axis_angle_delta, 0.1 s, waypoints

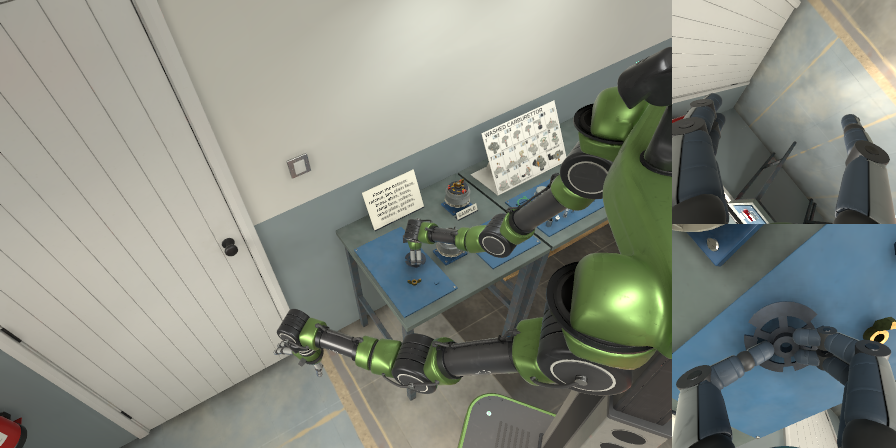R 562 -408 848, -2 6 -100, -38 92 6, 19, tips 0 -19 130, 12 17 131, -12 17 131. L 728 220 1018, 48 0 -88, -88 0 -48, 126, tips 0 75 145, 12 -74 147, -12 -74 147. Base. Camera 211 614 2184, 40 -58 -71, -89 -43 -15

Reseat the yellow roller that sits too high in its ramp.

right position: -0.1 0.0 1.7; rotation: 0.88 -0.48 -0.03 0.6; gripper: 0.4; thumb: 0.0 0.9 -0.4; index: 0.0 -0.6 -0.3; middle: 0.0 -0.5 -0.3
left position: -0.1 0.0 0.0; rotation: -0.29 -0.96 -0.03 0.1
base: 0.0 -0.1 0.0
